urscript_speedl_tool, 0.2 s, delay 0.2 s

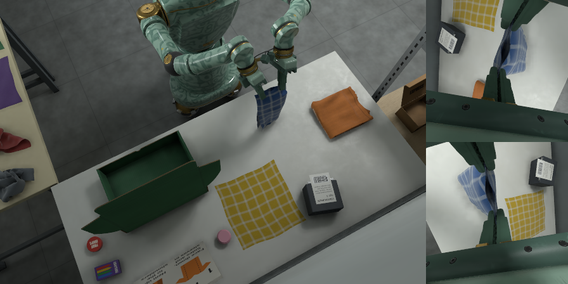R 124 1150 640, 40 85 -34, 39 -49 -78, 2. L 198 1149 676, 3 86 -51, -39 48 79, 2. Base. Camera 2210, -4 93 37, 100 5 0

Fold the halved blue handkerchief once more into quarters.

speedl(in_tool([0.000, -0.065, 0.004, -0.11, -0.02, -0.03]), a=5) # right
rq_move(255) # right
speedl(in_tool([-0.002, 0.065, 0.005, 0.06, -0.01, 0.01]), a=5) # left
rq_move(255) # left
set_base([0.000, 0.000, 0.00])
